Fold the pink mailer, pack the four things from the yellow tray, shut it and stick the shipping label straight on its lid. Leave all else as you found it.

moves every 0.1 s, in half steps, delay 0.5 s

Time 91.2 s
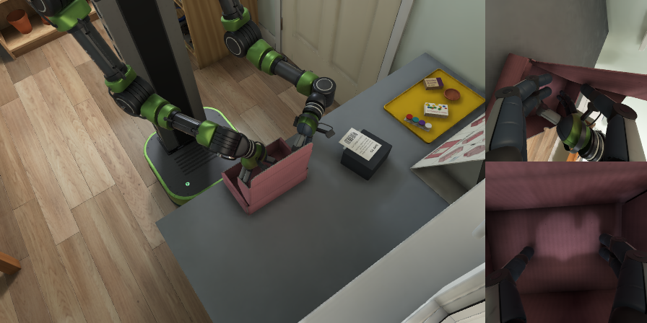C559 R493779398516594471417497444100t500441645i512557647m488558646e396722450 L520753400465562430469422446043t500531645i512471646m488470647e483723508

L514498545
Rt500502500 L527502585502502499500t500501500
Rm500489502 L536508621506508495500t500499500
L552502634518512485500
L572488633535516470500
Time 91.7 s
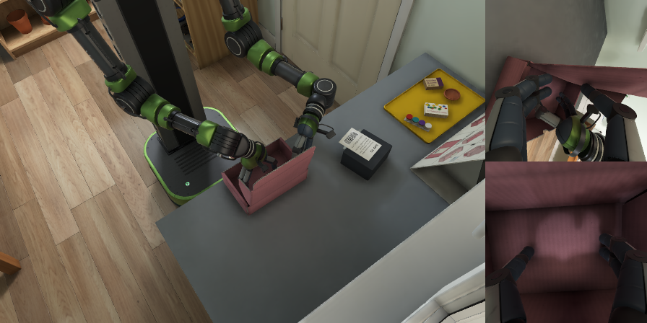C559 R493779398516594471417497444100t500441646i512557647m488559646e396722450 L521753399466562430469422446043t500531646i512471646m488470647e483723507

R500510503 L581474612546516459500t500499500
R509478508500500500500 L579468585548514455500
R512438514 L561472554540510461500
R507390515500502497500 L536480530525506474500
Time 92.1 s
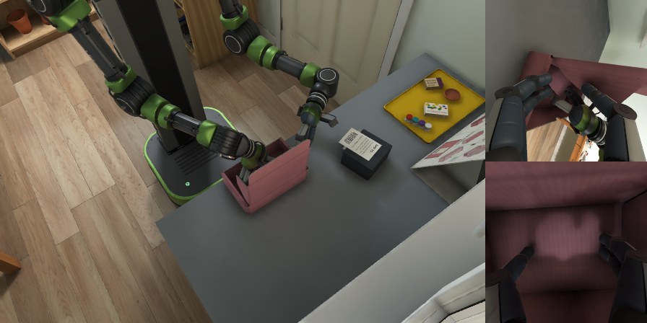C559 R493779398515594471417497444100t500441645i512557647m488558646e396722450 L524753410466563430468422446044t500532646i512471646m488470647e482724512

R483364514502506496500t500499500m500503499
R449366514505510493500m500508499
R416390503509516492500
R386420486513524494500m500505499
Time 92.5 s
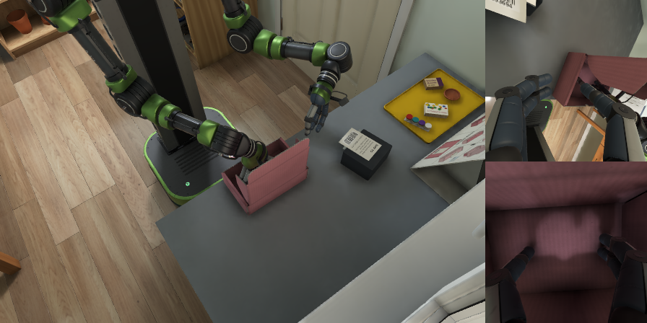C559 R493779399515595471417496444096t500442645i512557647m488553648e397722450 L537751430476583450448445434043t500531646i512471646m488470647e485724514

R368448470515528496500 L499498498
R358468458517532499500
R354482447519534497500
R355492439522534498500
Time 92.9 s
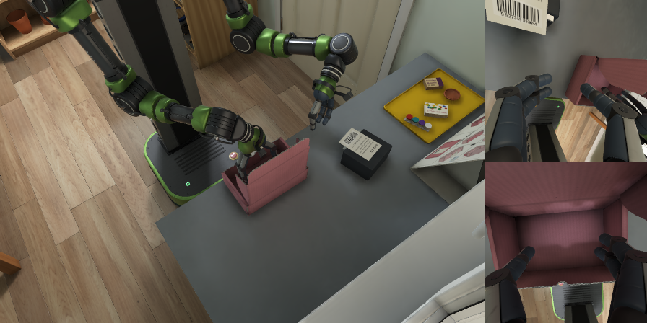C559 R491759401516595472415499447097t500442646i512557647m488554648e395723451 L540749433482588457443455431043t500531646i512471646m488470647e487723512

R358498434523534496500
R360500429523532496500
R362502428526530497500
R365500426526530497500
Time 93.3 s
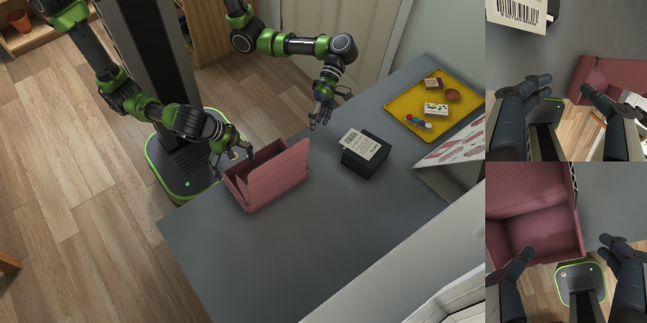C559 R471750396515596478408505460099t500442646i512557647m488557647e385725454 L540749433482588457443455431043t500531646i512471646m488470647e487723512

R368500423527530495500 L498500501
R369502422526528494500
R371504420528528493500
R373502416529526491500
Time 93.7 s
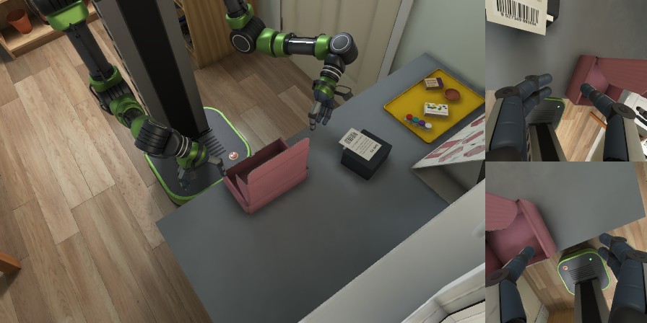C559 R448749385514598487403512479099t500442646i512557647m488557647e378726456 L540749433482588457443455431043t500531646i512471646m488470647e487723512

R374502412529526491500
R375502409531524490500
R386504413528522490500
R403502425524518491500
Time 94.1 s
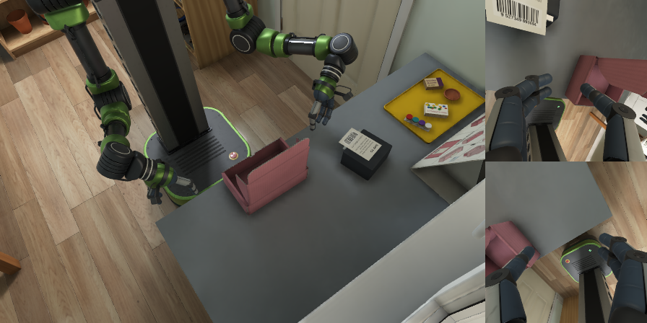C559 R427749373517599500401517497099t500442646i512557647m488557647e376726452 L540749433482588457443455431043t500531646i512471646m488470647e487723512

R429502447516514492500
R460500471
hold
hold
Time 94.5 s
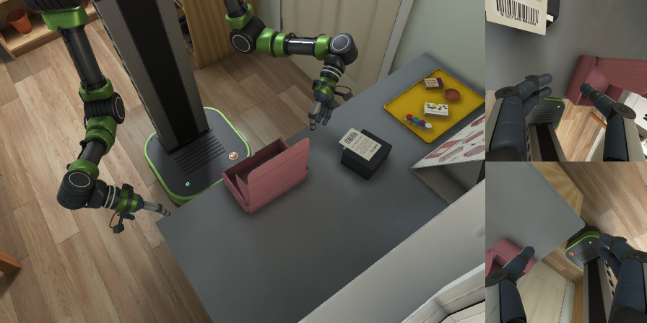C559 R407750359523596514403521514099t500442646i512557647m488557647e373723439 L540749433482588457443455431043t500531646i512471646m488470647e487723512

hold
hold
hold
hold
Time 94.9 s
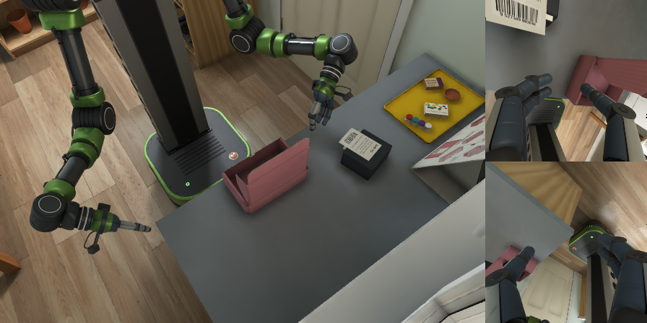C559 R397751351529593521406524523099t500442646i512557647m488557647e369719428 L540749433482589457443455431043t500531646i512471646m488470647e487723512

R498498504
L498498504
hold
hold
R500498503
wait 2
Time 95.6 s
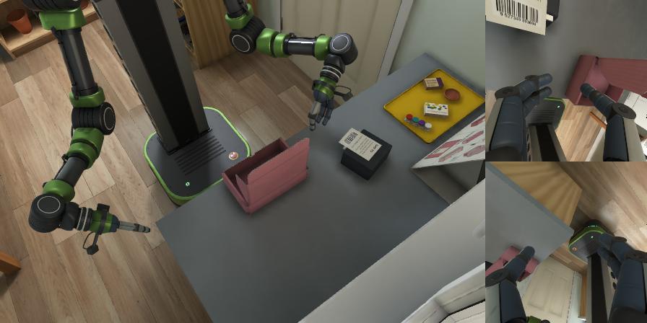C559 R396750350529593521406524524099t500442646i512557647m488557647e369719428 L540749433482589457443455431043t500531646i512471646m488470647e487723512

B501503500
B503512500
B506526500
B509539500
B512549500
B514557500
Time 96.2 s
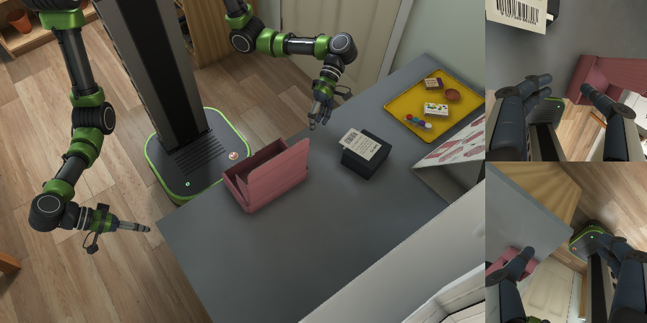C559 R396750351529593521406524524099t500442646i512557647m488557647e369719428 L540749433482589457443455431043t500531646i512471646m488470647e487723513

B515561500
B515561499
B515558499
B513552500
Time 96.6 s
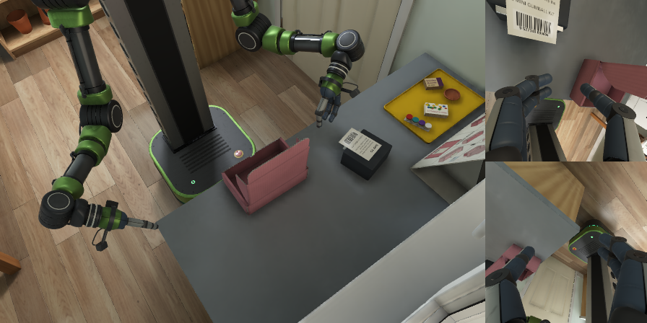C559 R404751354530593521406525524099t500442646i512557647m488557647e378719432 L548749436483589457443456431043t500531646i512471646m488470647e496723516

B511543500
B508531500
B504518500
hold
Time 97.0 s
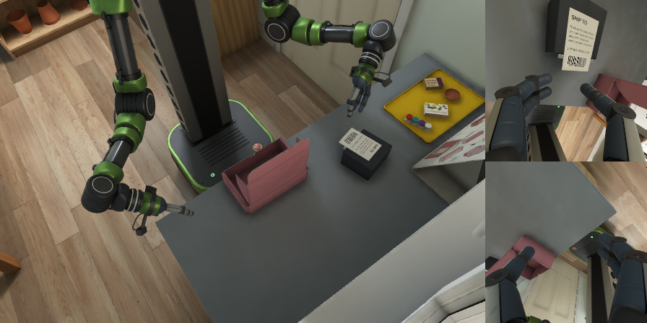C559 R427750362529593521406524524099t500442646i512557647m488557647e402719440 L571749444482588457443455431043t500531646i512471646m488470647e520723524

hold
hold
hold
hold
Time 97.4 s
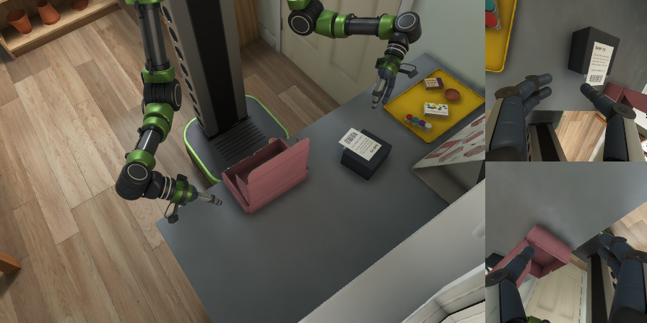C559 R449750370529594521406524524099t500442646i512557647m488557647e421719447 L593750452482588457443455431043t500531646i512471646m488470647e539723531

hold
hold
hold
hold
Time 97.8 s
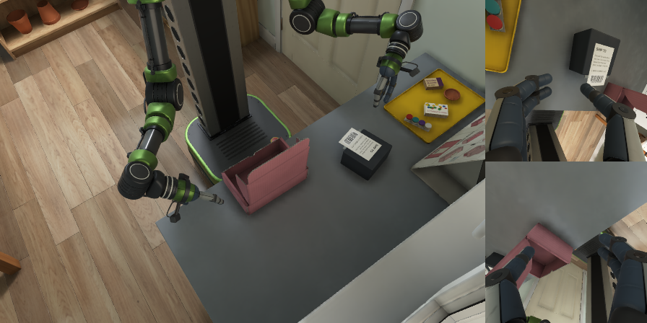C559 R449750370529593521406524524099t500442646i512557647m488557647e422719447 L593749452482589457443455431043t500531646i512471646m488470647e540723531

hold
hold
hold
R507532489 L530512498508500494500t500506500i500493501m500494500
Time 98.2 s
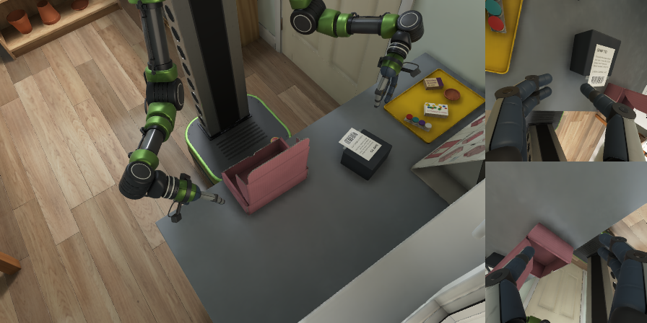C559 R450750370529593521406524524099t500442646i512557647m488557647e422719447 L594749452482588457443455431043t500531646i512471646m488470647e540723531

R515566477500498500500 L561528495516500484500i500493501
R521596466500496500500 L601544493525498477500i500494500
R524600464 L629556489532496470500
R517574473 L650558489537496464500
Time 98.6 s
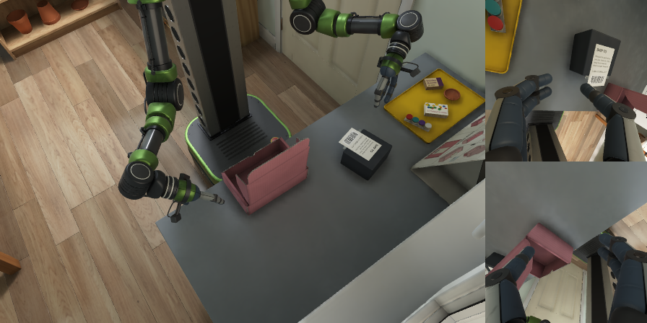C559 R449750370529593521406524524099t500442646i512557647m488557647e422719447 L593749452482589457443455431043t500531646i512471646m488470647e540723531

L653556489539496462500
R502512496 L628550494533496465500
L591544497525496474500
L552530500516498482500
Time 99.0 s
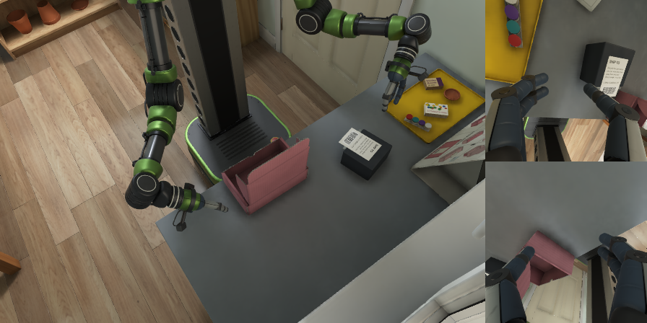C559 R451758367529593521406524523099t500442646i512557647m488557647e422718445 L601753452488592463440463429054t500536646i512465647m488466647e545721528

L524516501
hold
hold
hold
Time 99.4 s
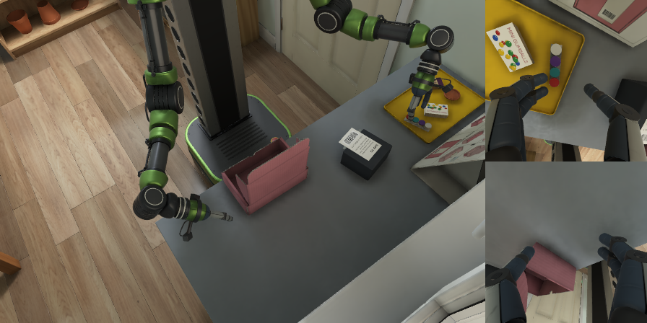C559 R454768363529593522405524522099t500442646i512557647m488557647e423717442 L627764450508598484438492422055t500537646i512464647m488465647e559713519

L501520502t500496500i500504500m500505500
L504542502500502500500t500495500i500505500
L504558502t500495500i500505500m500505500
L504558502t500495500i500505500m500506500
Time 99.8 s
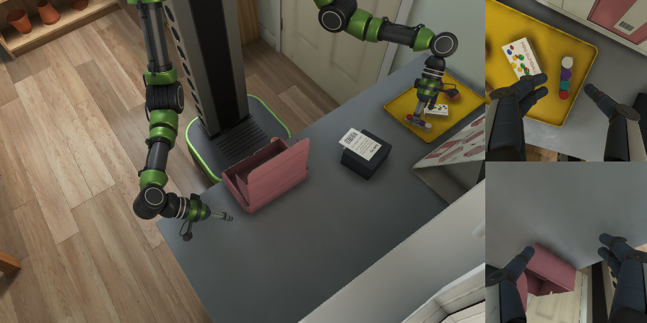C559 R454768363529593521405524522099t500442646i512557647m488557647e423717442 L632767450514598489438500422055t500537646i512464647m488465647e562710516

L504548502t500494500i500505500m500506500
L501534502t500494500i500505500m500506500
Lt500494500i500505500m500506500
L498508501t500494500i500505500m500506500
